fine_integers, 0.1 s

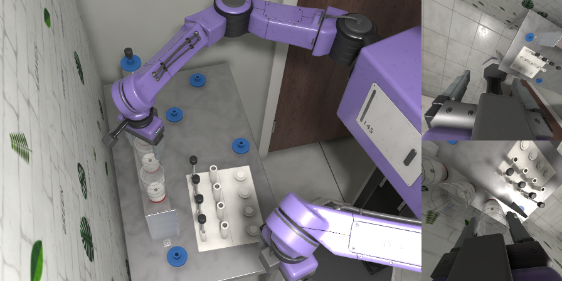R 594 -298 1032, -1 0 -100, -54 84 1, 67. L 493 143 1184, 0 0 -100, 0 -100 0, 94. Base. Camera 719 317 2020, -24 -48 -85, -90 44 0
59356,-29831,103237,8736,-30086,-77,6675,49346,14334,118358,-31416,-3,3,9400,0,0,0

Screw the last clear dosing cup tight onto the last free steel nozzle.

59284,-29792,103218,11957,-28951,-64,5375,49358,14329,118374,-31419,-3,0,9400,20,1,1
